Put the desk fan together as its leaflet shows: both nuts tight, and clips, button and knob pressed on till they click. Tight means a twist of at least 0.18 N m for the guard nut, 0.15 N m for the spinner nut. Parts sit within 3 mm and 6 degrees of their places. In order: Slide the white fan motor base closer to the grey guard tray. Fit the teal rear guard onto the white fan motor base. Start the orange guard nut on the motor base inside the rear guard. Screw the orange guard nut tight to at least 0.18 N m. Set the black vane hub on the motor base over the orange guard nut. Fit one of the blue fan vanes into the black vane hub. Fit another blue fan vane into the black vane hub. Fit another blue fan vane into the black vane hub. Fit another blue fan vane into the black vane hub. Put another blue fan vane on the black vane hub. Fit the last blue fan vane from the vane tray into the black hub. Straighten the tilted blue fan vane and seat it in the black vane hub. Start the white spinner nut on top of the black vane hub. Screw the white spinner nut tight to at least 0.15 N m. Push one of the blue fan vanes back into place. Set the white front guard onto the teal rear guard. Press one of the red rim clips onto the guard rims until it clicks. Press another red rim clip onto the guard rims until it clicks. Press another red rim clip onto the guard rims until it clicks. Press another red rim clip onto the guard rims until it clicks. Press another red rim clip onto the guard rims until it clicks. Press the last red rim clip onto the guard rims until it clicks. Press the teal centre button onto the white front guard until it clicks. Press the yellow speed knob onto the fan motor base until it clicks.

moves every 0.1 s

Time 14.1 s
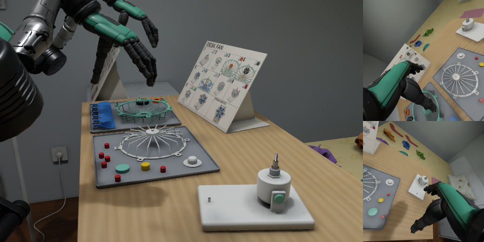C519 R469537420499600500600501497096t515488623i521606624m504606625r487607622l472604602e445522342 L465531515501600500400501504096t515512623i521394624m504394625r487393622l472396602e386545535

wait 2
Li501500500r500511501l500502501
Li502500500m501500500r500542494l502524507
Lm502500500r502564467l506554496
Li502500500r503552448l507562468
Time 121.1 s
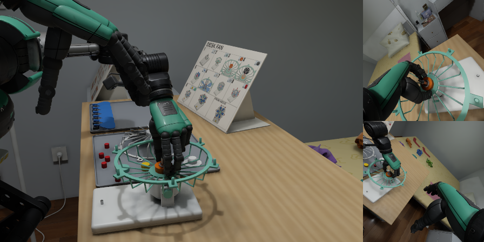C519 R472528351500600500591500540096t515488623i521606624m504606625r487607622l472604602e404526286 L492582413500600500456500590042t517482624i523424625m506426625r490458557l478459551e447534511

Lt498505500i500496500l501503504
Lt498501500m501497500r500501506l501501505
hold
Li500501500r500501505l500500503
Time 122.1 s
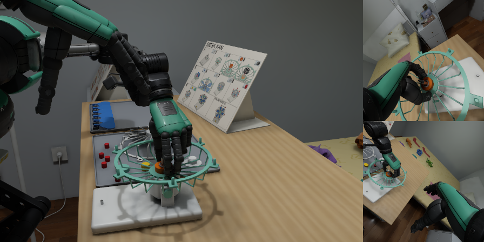C519 R472528351500600500591500540096t515488623i521606624m504606625r487607622l472604602e404526286 L492582413500600500456500590041t515482624i524426626m507425625r490460566l478461559e447534511

Lt500496500i500506500m500505500
Lt500496500i500506500m500505500
Li500501499m500505500
Lt500496500i500500499m500505500
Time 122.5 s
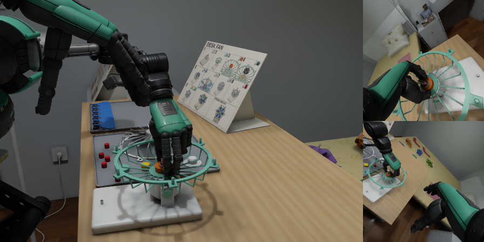C519 R472528351500600500591500540096t515488623i521606624m504606625r487607622l472604602e404526286 L492582412500600500456500590033t515478624i524429626m507431625r490460566l478461559e447534511

Lt500501500m500505500
Lt500491498i499507499m500504498r500500499
Lt501480495i499513498m499508497r500500497l501500498
Lt502470491i498517496m499513494
Lt502476493i498514497m499510496r500500497l501499497
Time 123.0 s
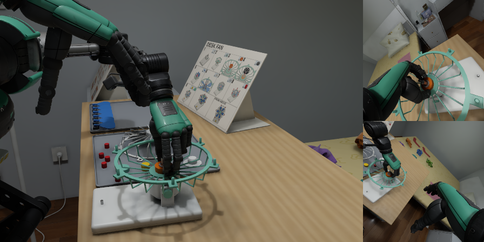C519 R472528351500600500591500540096t515488623i521606624m504606625r487607622l472604602e404526286 L492582412500600500456500590029t515476624i524430625m506433625r490460564l479461558e447534511

Lt502474492i498516496m500511496r500500497
Lt503471490i498517495m500512495l500500498
Lr500500497l500500498
Ll500500498
Lr500499497l500499498
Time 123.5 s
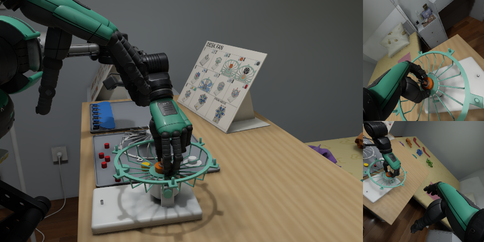C519 R472528352500600500591500540096t515488623i521606624m504606625r487607622l472604602e404526286 L492582413500600500456500590029t515476624i524430626m506433625r490460560l479460554e447534511

L499499499500504500500
L497499499500515500500r500499498l500499498
L496499498500524500500
L496500498500529500500t500472490i498518495r500499498l500499498
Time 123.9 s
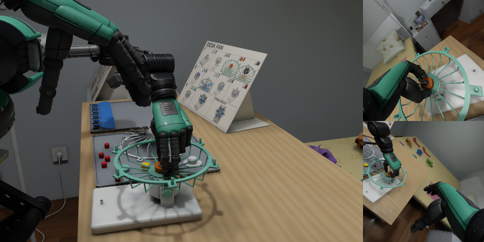C519 R472528352500600500591500540096t515488623i521606624m504606625r487607622l472604602e404526286 L492582413500600500472500596029t519475624i523429626m505434625r490459557l478459552e448535510

L496499498500527501500
L498499500500496500500t494472490i499520494m501510496r499499499
Lt491472490r499498499
hold
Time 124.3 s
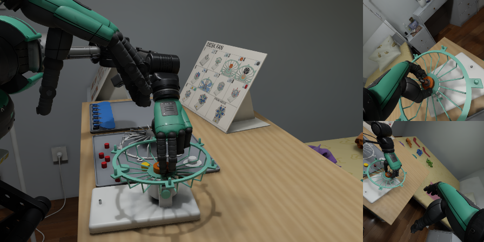C519 R472528351500600500591500540096t515488623i521606624m504606625r487607622l472604602e404526286 L492582412501600500478501597028t521475624i524429626m506435625r490458556l478458551e448536510

hold
Lt492472490i498519495
Lt497478493i498515496m500508497
Lt497491498i499506499m500503499
Lt500501500i500499500m500499500
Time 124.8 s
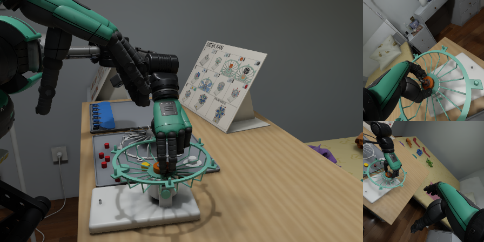C519 R472528351500600500591500540096t515488623i521606624m504606625r487607622l472604602e404526286 L492582412501600500477501597029t521476624i524429626m506435625r490457556l478458551e448536510

Lt500501500
Lt500502500i500499500m500498500
L500499500500501500500t500502500i500498500m500498500
Lt499505500i500496500m500494500r500501501l500500501
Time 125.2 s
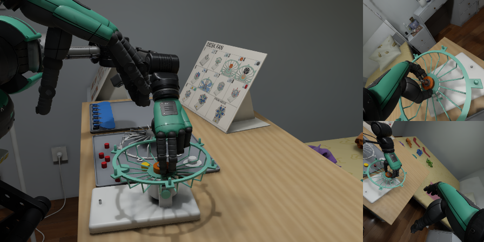C519 R472528351500600500591500540096t515488623i521606624m504606625r487607622l472604602e404526286 L492582412501600500478500598035t521479624i524426626m506432625r490457556l478458551e448536509

Lt497507500i500493499m500489500r500502504l500502504
Lt496505500i500496499m500491500r500501503l500501503
Lt496503500i500499500m500495500r500502506l501502505
Lr500501504l501500503
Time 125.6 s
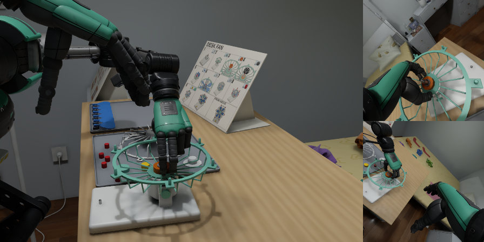C519 R472528351500600500591500540096t515488623i521606624m504606625r487607622l472604602e404526286 L492582412501600500479500598047t517484624i524421625m506422625r490459560l478460554e448536509

Lt498500500l500500503
L499500500r500500502l500500502
Lr500500502
Lr500500502l501500501
L500498500r500500502l501500501
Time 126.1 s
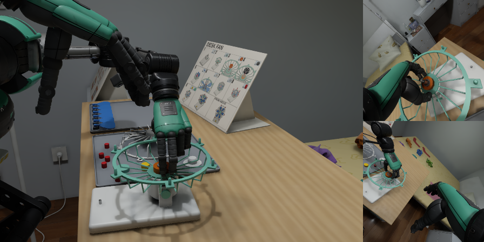C519 R472528351500600500591500540096t515488623i521606624m504606625r487607622l472604602e404526286 L492582412501600500479500598047t515484624i524422626m506422625r490459564l478460558e448536509

L500489500
L500476501t500502500i500498500m500498500
L499464506500496500500t500508500i500492500m500492500l500501501
L497459514500492500500t500513500i500487500m500487500e492480511
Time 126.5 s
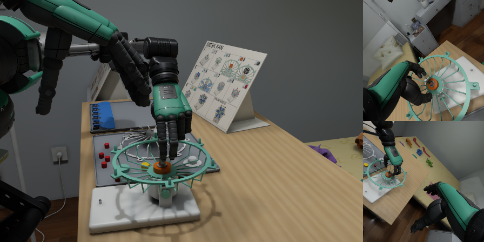C519 R472528351500600500591500540096t515488623i521606624m504606625r487607622l472604602e404526286 L491571414501600500475501597056t515488624i524417626m506417625r490459566l479461559e448533510

L493472533500489500500t500512500m500489500e478485526
L489491553500486500500e462495540
L487503564500485501500e452502544
L487506566500485501500m500499500e447503540
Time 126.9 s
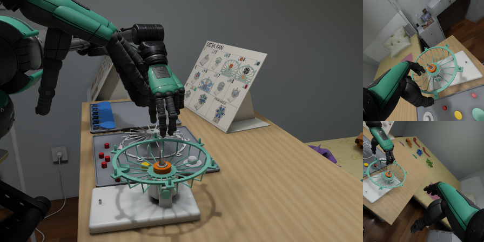C519 R472528352500600500591500540096t515488623i521606624m504606625r487607622l472604602e404526286 L487567435501600499457501590074t515498624i524409626m506409625r490459566l478461560e435530525

L487505565500486501500e444502534
L487505564501486500500
L487505564501486501500
L487505565501485501500
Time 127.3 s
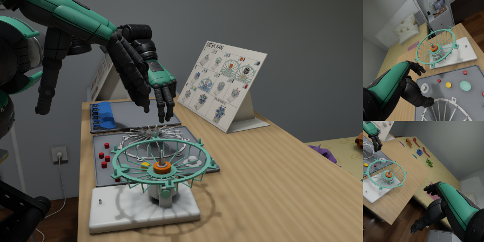C519 R472528351500600501591500540096t515488623i521606624m504606625r487607622l472604602e405526286 L482569462501600499439501579075t515498624i524409626m506408625r490459566l478461560e411531538

L487506565500485501500
L487505565500485500500
L487505565501486500500
L487505564501486501500
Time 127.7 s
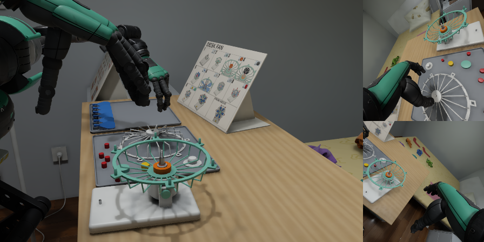C519 R472528352500600500591500540096t515488623i521606624m504606625r487607622l472604602e405526286 L477571489501600499424501564075t515498624i524409626m506408625r490459566l478461560e387530541

L487505564500485501500e460500495
L487505565500485501500e463503494
L487504565501486500500
L487504564501486500500
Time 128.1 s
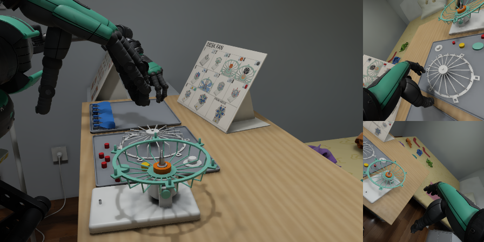C519 R472528352500600500591500540096t515488623i521606624m504606625r487607622l472604602e404526286 L473573516501600499412501547075t515498624i524409626m506408625r490459566l478461560e371530539

L487505564501485500500
L488505564500485501500
L488505564500485501500e489502496
L487504564500486500500e492504497
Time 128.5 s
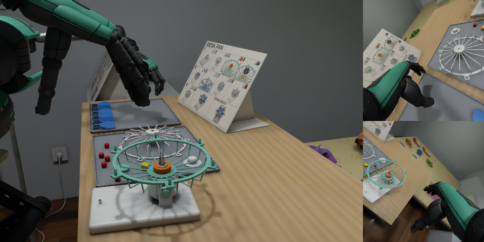C519 R472528351500600500591500540096t515488623i521606624m504606625r487607622l472604602e404526286 L468576543501600499404501527075t515498624i524409626m506408625r490459566l478461560e364530537

L487504564501486500500e497503499
L487504564501485500500
L487505564501485500500
L488505564501485500500
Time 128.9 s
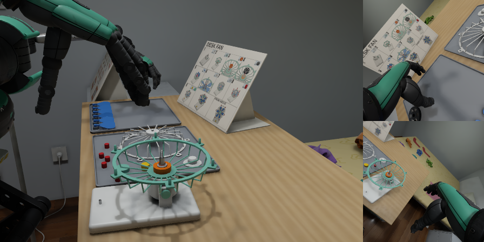C519 R472528351500600500591500540096t515488623i521606624m504606625r487607622l472604602e404526286 L462578571501600499400501506075t515498624i524409626m506408625r490459566l478461560e364530537

L488504564501485500500
L488505563501486500500
L488507562501486500500
L489510557501486500500
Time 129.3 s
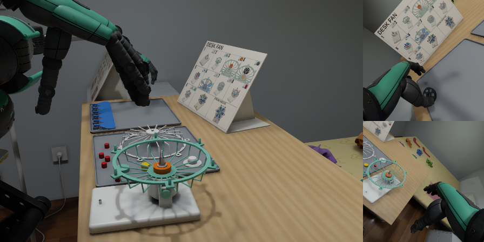C519 R472528352500600500591500540096t515488623i521606624m504606625r487607622l472604602e404526286 L457580597501600499401501485075t515498624i524409626m506408625r490459566l478461560e371530539

L493515540501488500500
L497519520501491500500
L500515507501495500500
hold
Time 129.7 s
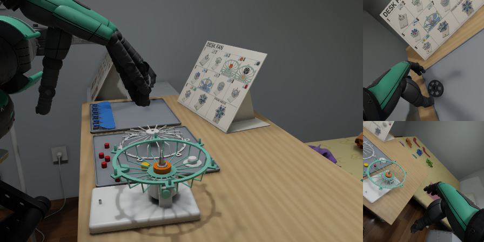C519 R472528352500600500591500540096t515488623i521606624m504606625r487607622l472604602e404526286 L456586605501600500403501475075t515498624i524409626m506408625r490459566l478461560e377531540

hold
hold
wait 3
L501499499
hold
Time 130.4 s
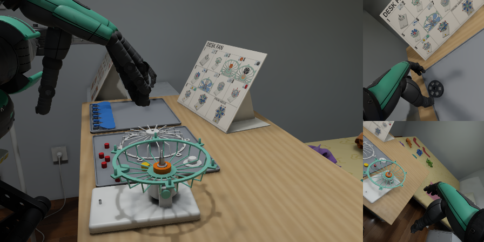C519 R472528352500600500591500540096t515488623i521606624m504606625r487607622l472604602e404526286 L456586605501600500403501474075t515498624i524409626m506408625r490459566l478461560e376531540

hold
hold
L500509500500499500500
L499519500
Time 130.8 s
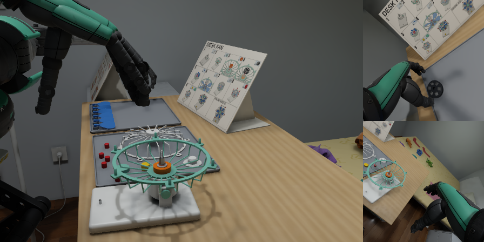C519 R472528351500600500591500540096t515488623i521606624m504606625r487607622l472604602e404526286 L456589605501600500404501474075t515498624i524409626m506408625r490459566l478461560e377531540

L498527500
L498527501
L499523501
L499518500
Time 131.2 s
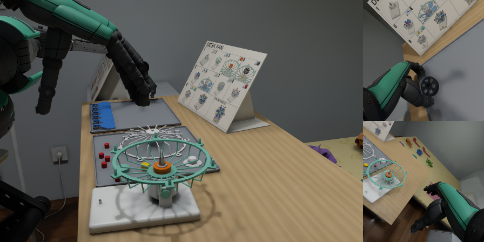C519 R472528352500600500591500540096t515488623i521606624m504606625r487607622l472604602e404526286 L456599605501600500404501474075t515498624i524409626m506408625r490459566l478461560e378532540

L500514500
L500512500
L500507500
L499503500
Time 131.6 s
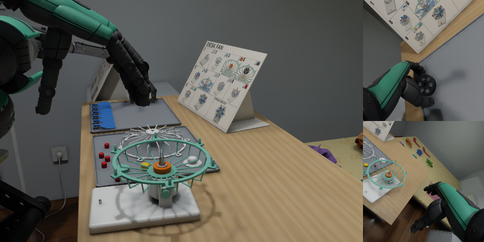C519 R472528352500600500591500540096t515488623i521606624m504606625r487607622l472604602e404526286 L456603605501600500404501474075t515498624i524409626m506408625r490459566l478461560e380533541

hold
Lt500496500i500501500m500503500
Lt500494500i500504500m500505500
Lt500494500m500505500
Lt500494500i500504500m500505500
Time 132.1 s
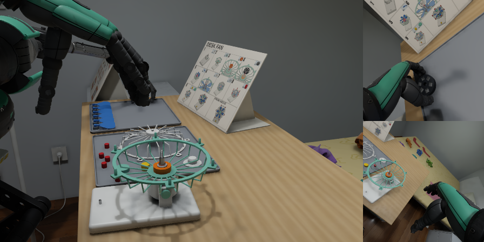C519 R472528352500600500591500540096t515488623i521606624m504606625r487607622l472604602e404526286 L456603605501600500404501474066t515494624i524412626m506413625r490459566l478461560e379533541

Lt500495500i500504500m500505500
Lt500495500i500504500m500505500
Lt500495500i500504500m500505500
Li500504500m500505500
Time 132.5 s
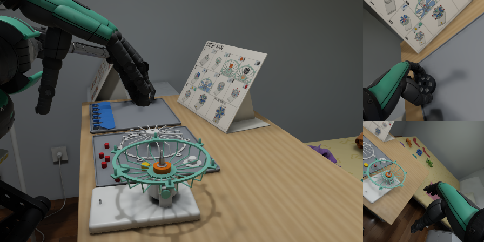C519 R472528352500600500591500540096t515488623i521606624m504606625r487607622l472604602e404526286 L456603605501600500404501474056t515489624i524417626m506418625r490459566l478461560e379533541

Lt500501500i500505500m500499500
Lm500499500
Lt500495500i499501500m500502500
Lt500488499i499502499m500505499r500500498l500499498
Lt501483498i499505499m500508498r500500497l501500497
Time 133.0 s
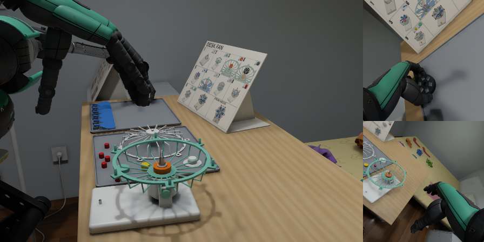C519 R472528352500600500591500540096t515488623i521606624m504606625r487607622l472604602e404526286 L456603605501600500404501474054t515488624i524418625m506418625r490459565l478461559e379533541

Ll501499497
Lt501485499i500508500m500509499r500500497l501499497
Lr500500497
Ll500500498
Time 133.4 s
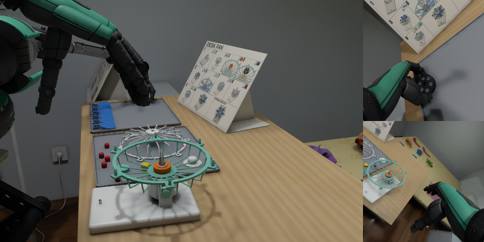C519 R472528352500600500591500540096t515488623i521606624m504606625r487607622l472604602e404526286 L456603605501600500404501474053t515487624i524419626m506419625r490459561l479460555e379533541

Lt500485498i499507499r500500497l500500498
hold
L500499500r500499497l500499498
L500494500e497503500
L500489497
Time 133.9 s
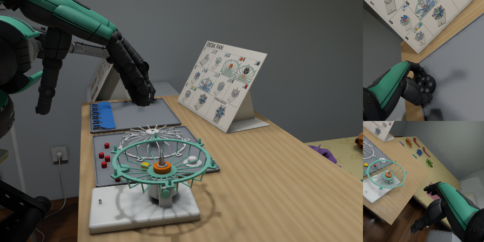C519 R472528352500600500591500540096t515488623i521606624m504606625r487607622l472604602e404526286 L456603605501600500404501474053t515488624i524419625m506419625r490459558l478459552e379534540

L503485486499499500500t501484498r500499499l500499498
L505483471499498501500
L509483454500497500500
L511484442500496500500r500499499
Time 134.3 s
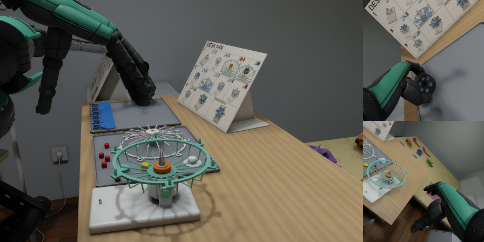C519 R472528352500600500591500540096t515488623i521606624m504606625r487607622l472604602e405526286 L457597597500600500404500472053t515487624i524419625m506419625r490458557l478458551e370531539

L512486436500496500500
L513487435499496500500e481485492
L513487434499496500500e485488493
L513487434499496500500e491491495
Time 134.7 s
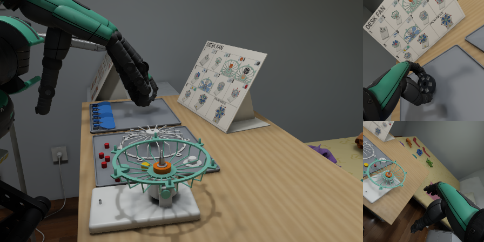C519 R472528351500600500591500540096t515488623i521606624m504606625r487607622l472604602e405526286 L463590567501600500406501466053t515487624i524419625m506419625r490457556l478458551e361524535

L512487434499496500500e495493497
L513487435499495500500e501496500
L513486435499495500500e508499503
L513487435499496501500e514504507
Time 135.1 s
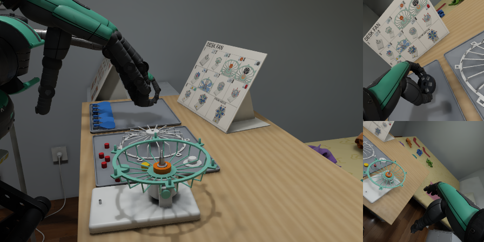C519 R472528351500600500591500540096t515488623i521606624m504606625r487607622l472604602e405526286 L467586543501600500408501461053t515487624i524419625m506419625r490457556l478458551e361522535

L512487436499496501500e522505509
L513486436499496500500e530508511
L512487435499496500500
L513486435500496500500
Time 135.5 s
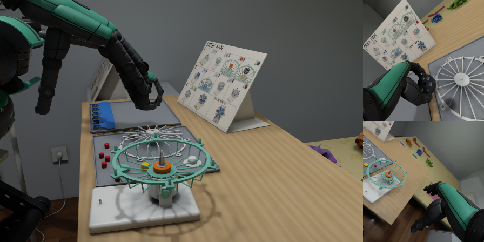C519 R472528352500600500591500540096t515488623i521606624m504606625r487607622l472604602e405526286 L471580516501600499411500455053t515487624i524419625m506419625r490457556l478458551e373525539

L513487436500496501500
L513487436500496500500
L512487435499496500500
L512486435500496500500e583515485
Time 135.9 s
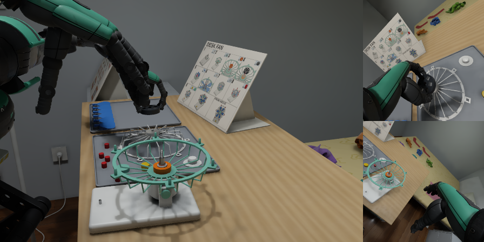C519 R472528352500600500591500540096t515488623i521606624m504606625r487607622l472604602e405526286 L477574486501600499414500449053t515487624i524419625m506419625r490457556l478458551e401532540

L513486435500496501500
L513486435500496501500
L512487434500496501500e574493454
L512486434500496500500e564474448
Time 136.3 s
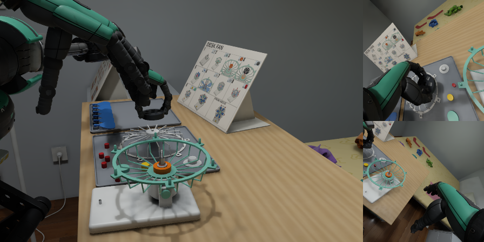C519 R472528352500600500591500540096t515488623i521606624m504606625r487607622l472604602e405526286 L482569459499600499417499444053t515487624i524419625m506419625r490457556l478458551e435534525

L512486435500496499500e552459445
L512487435500496500500e541454443
L512486435500496500500e531450436
L511487436500496500500e521452435
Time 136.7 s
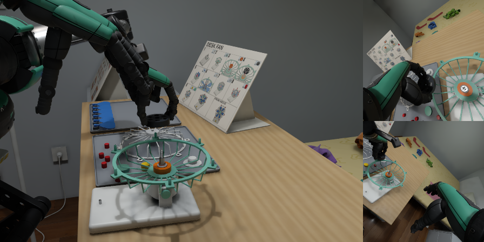C519 R472528351500600500591500540096t515488623i521606624m504606625r487607622l472604602e405526286 L487563432500600500421499439053t515487624i524419625m506419625r490457556l478458551e452516500

L510494442500496500500e511459438
L509502451499497500500e504468445
L505511471499498499500e499478465
L501519490e501497487
